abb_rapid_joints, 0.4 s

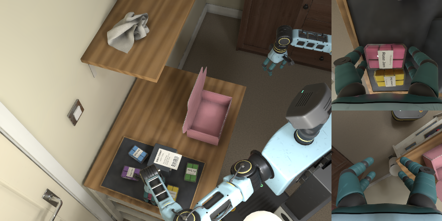R joints 102 66 -91 111 98 -98 -45, 437 -282 213, 0 0 -100, 0 100 0, 54, tips 19 -35 131, 19 35 131, -19 35 131, -19 -35 131. L joints 60 103 -86 109 -92 64 -50, 319 504 30, 0 0 -100, 55 -84 0, 92, tips 19 54 131, 19 -54 131, -19 -54 131, -19 53 131. Torso joints 695. Base. Camera -135 630 1517, 45 -23 -86, -56 -83 -7
T_ROB_R: MoveAbsJ [101.6,66.4,-90.8,110.9,97.9,-97.6,-44.9], vmax, fine, tool0;
T_ROB_R: g_MoveTo 53.8;
T_ROB_R: Set_thumb [18.6,-34.8,130.7];
T_ROB_R: Set_index [18.6,35.3,130.9];
T_ROB_R: Set_middle [-18.6,35.1,130.8];
T_ROB_R: Set_ring [-18.6,-35.3,130.9];
T_ROB_L: MoveAbsJ [60.3,103.1,-85.7,109.4,-91.9,64.3,-50.0], vmax, fine, tool0;
T_ROB_L: g_MoveTo 92.5;
T_ROB_L: Set_thumb [18.7,54.3,131.4];
T_ROB_L: Set_index [18.6,-54.4,131.2];
T_ROB_L: Set_middle [-18.6,-53.8,131.1];
T_ROB_L: Set_ring [-18.6,53.4,130.9];
Set_torso [695.0];
Set_base [0.0,0.0,0.0];

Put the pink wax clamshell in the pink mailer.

T_ROB_R: g_MoveTo 54.0;
T_ROB_R: Set_thumb [18.6,-35.0,130.7];
T_ROB_R: Set_index [18.6,35.4,130.8];
T_ROB_R: Set_middle [-18.6,35.4,130.8];
T_ROB_R: Set_ring [-18.6,-35.4,130.8];
T_ROB_L: MoveAbsJ [60.2,103.4,-85.8,109.6,-91.9,64.1,-49.5], vmax, fine, tool0;
T_ROB_L: g_MoveTo 78.1;
T_ROB_L: Set_thumb [18.7,45.9,131.4];
T_ROB_L: Set_index [18.6,-49.0,131.1];
T_ROB_L: Set_middle [-18.6,-48.5,131.0];
T_ROB_L: Set_ring [-18.6,47.7,130.8];
Set_base [0.0,-0.2,0.0];
